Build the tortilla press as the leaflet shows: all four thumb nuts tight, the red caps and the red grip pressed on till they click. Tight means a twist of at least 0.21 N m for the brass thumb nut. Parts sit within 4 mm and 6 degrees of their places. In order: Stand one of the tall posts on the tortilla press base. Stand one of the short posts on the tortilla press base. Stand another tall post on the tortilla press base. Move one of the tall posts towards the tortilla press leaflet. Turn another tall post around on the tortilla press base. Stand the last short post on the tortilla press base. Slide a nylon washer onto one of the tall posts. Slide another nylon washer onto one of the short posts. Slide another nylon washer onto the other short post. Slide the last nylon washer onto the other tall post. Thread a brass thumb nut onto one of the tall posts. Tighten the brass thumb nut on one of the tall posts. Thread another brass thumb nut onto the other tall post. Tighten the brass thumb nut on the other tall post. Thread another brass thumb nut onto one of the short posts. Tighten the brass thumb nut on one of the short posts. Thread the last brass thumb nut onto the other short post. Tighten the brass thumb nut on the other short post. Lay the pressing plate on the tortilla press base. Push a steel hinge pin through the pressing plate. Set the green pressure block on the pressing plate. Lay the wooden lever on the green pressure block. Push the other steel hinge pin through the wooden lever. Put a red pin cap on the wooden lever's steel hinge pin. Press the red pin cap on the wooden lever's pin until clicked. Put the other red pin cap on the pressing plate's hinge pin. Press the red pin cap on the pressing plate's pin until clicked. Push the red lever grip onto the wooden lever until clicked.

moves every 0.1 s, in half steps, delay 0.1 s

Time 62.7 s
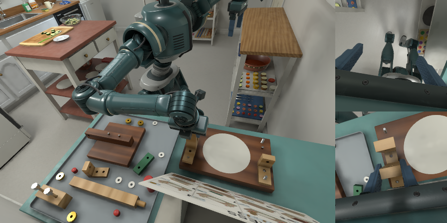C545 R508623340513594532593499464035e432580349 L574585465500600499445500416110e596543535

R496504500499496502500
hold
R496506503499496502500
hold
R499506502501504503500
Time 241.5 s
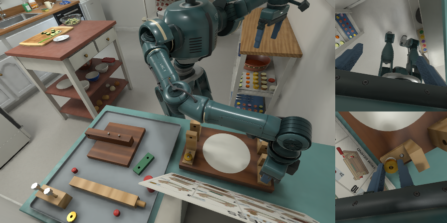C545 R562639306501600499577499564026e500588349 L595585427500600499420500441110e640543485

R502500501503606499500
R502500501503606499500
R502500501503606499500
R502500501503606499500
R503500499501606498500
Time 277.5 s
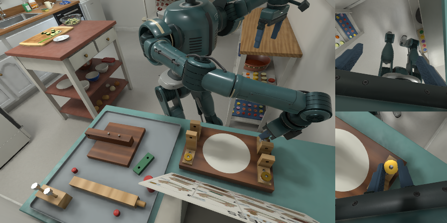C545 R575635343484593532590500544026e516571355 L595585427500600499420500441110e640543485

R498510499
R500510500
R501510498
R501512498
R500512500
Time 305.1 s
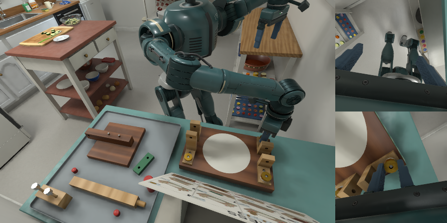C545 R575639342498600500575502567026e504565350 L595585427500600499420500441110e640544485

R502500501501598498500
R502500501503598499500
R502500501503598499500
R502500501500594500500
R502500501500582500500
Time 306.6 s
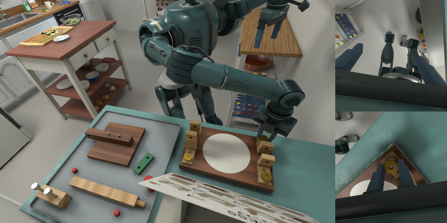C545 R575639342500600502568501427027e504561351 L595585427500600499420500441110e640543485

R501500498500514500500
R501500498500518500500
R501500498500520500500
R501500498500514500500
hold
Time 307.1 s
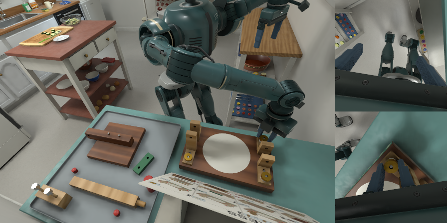C545 R575639342500600502559502419028e504561351 L595585427500600499420500441110e640543485

hold
R500500500500502500510
R500496500500502500507
R500474500
R500446500
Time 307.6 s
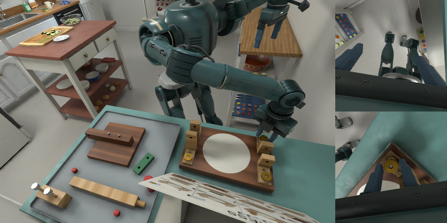C545 R575637342500600502558502418035e504559351 L595585427500600499420500441110e640543485

R500420500
R495404502
R471408504500506500500
R444426506500512500503
R419454507500516500500
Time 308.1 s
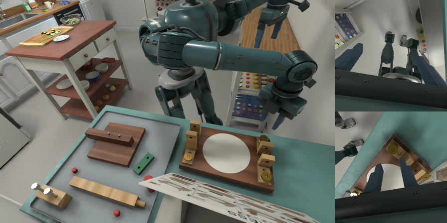C545 R569614342500600501554501416038e495548352 L595585427500600499420500441110e640543485

R403478508501518503500
R396494507501520503500
R395500509502522501500
R395502509502522501500
R394502508501522503504
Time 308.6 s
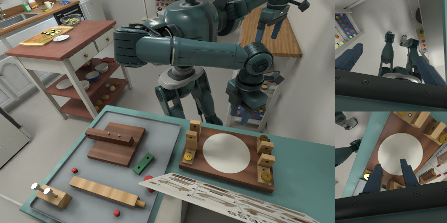C545 R541611344500600501537501407038e467545351 L595585427500600499420500441110e640543485

R394502508499522502500e398510521
R395502509501520503500e397514527
R395502509502520501500
R395502509502522501500
R394504508501522503500
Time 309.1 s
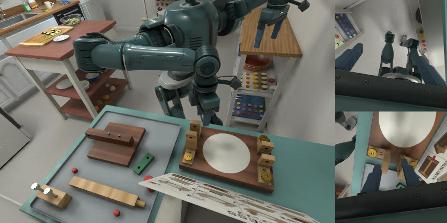C545 R512611346501600501517501401042e438552358 L595585427500600499420500441110e640544485

R395508509501520503504
R400524509501520503500
R408542506499518502500
R433568505499514502500
R458588504501508503500
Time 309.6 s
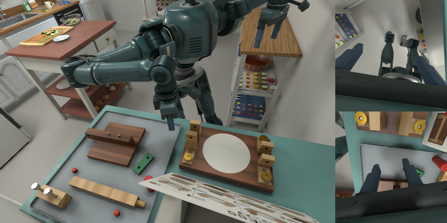C545 R488620348500600500500500400046e417573372 L595585427500600499420500441110e640544485

R479578501501504503500
R492554498
R498528499
hold
hold
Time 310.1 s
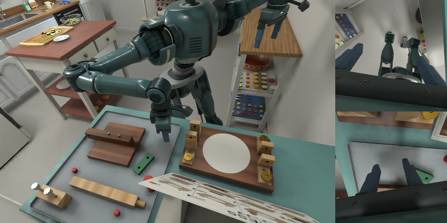C545 R485633348499600501498501400046e415577374 L595585427500600499420500441110e640543485

hold
B497498500
B488491500
B476482499
B468477499
B467477499
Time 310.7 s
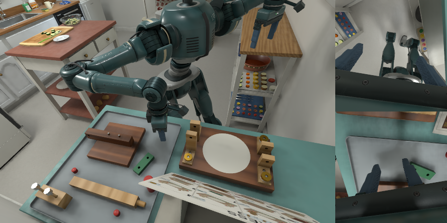C545 R477633351499600501498501400046e405577378 L587585429500600499419500441110e630544488

B474481499
B486490500
hold
hold
hold
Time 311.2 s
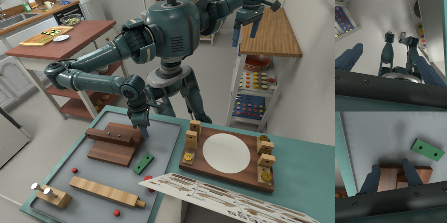C545 R466633354499600501498501400046e396577381 L576585433500600499419500441110e621543491

hold
hold
hold
R500496500
R500474500
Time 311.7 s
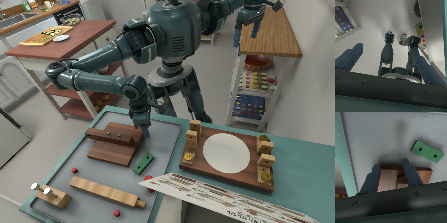C545 R466632354499600501498501400046e396577381 L576585433500600499419500441110e621543491

R497446501
R488424501500502500500
R471418504500506500500
R439444506500512500500
R411476508500516500500
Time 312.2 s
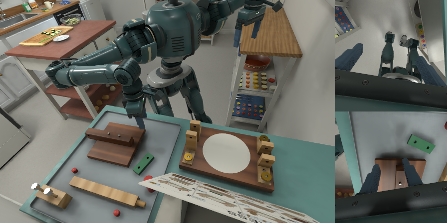C545 R461615355500600500494500400046e393580385 L576585433500600499419500441110e621543491

R398494508499518502500e461550579
R395502509499520502500e465528585
R397512510501522503500e468514587
R404526509501520503500e469500590
R433558505499512502500e478478576
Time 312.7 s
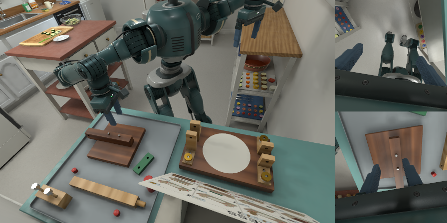C545 R434615357500600501476500403046e384588408 L576585433500600499419500441110e621544491

R466582501499506502500e484472555
R488576501e491482531
R497554501499502502500e499498511
R500528500
hold
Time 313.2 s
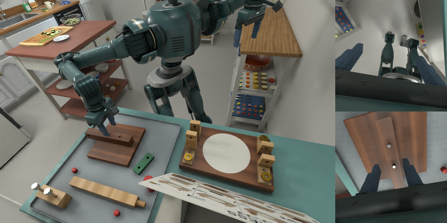C545 R427632358498600500472500404046e382585416 L576585433500600499419500441110e621543491

hold
hold
hold
R499516497
R500534496
R500550496
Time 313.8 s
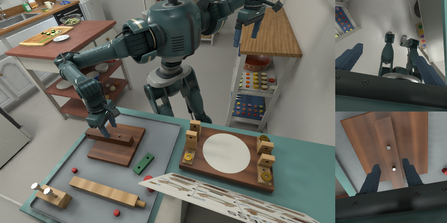C545 R427636357498600500472500404046e382584416 L576585433500600499419500441110e621543491

R499558497
R500546500
R500526500e500506500
R500510500
R500502500
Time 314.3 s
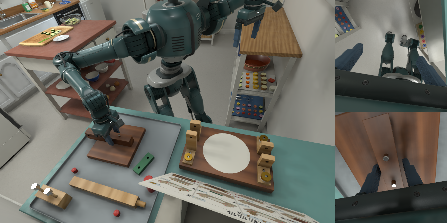C545 R427646357498600500472500404046e382584415 L576585433500600499419500441110e621544491

hold
R500500500500500500460
R500500500500500500460
R500500500500500500460
R500500500500500500464
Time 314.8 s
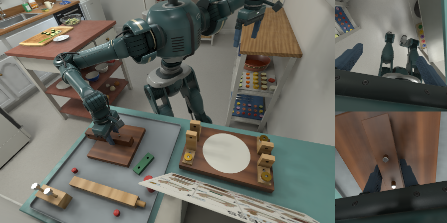C545 R427646357498600500472500404032e382584416 L576585433500600499419500441110e621544491

hold
hold
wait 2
R500472500
R500442500
R502412501e500502500
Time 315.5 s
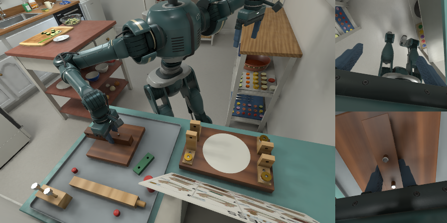C545 R427641357498600500472500404032e382584416 L576585433500600499419500441110e621544491

R502390501
R500384500e500480487
R500386500e500458482
R505390503500496500500e499450479
R515392505500490500500e503452477 Le501504498
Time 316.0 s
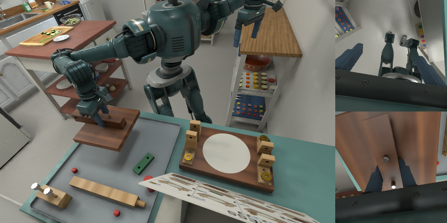C545 R427612357498600501473500404032e382577412 L576585433500600499419500441110e621544491

R530410512498480499500e507460472 Le501500498
R545430518498470499500e507468472
R554454522500464500500e509472469
R556472523500464500500e510474471
R554484522500464500500e508478475
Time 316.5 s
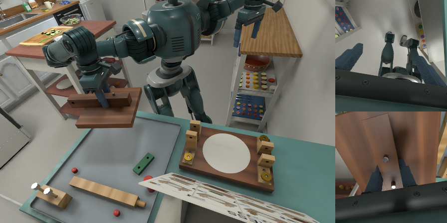C545 R439596362498600500500500400032e384568404 L576585433500600499419500441110e622544491

R554492522500464500500e508480475
R553494524500464500500e512482470
R555496525500464500500e516496459
R556496523498464499500e523514444
R554496522500462500500
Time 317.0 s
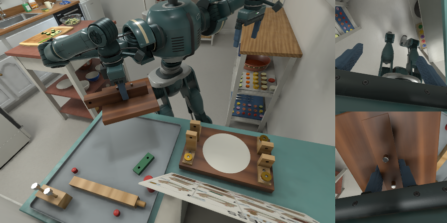C545 R454595368499600499535500406032e389566394 L576585433500600499419500441110e621544491

R554494522500462500500
R554494522500464500500
R553496524500464500500
R553496524500464500500e554520435 Le500500500
R553496524500464500500e556504445
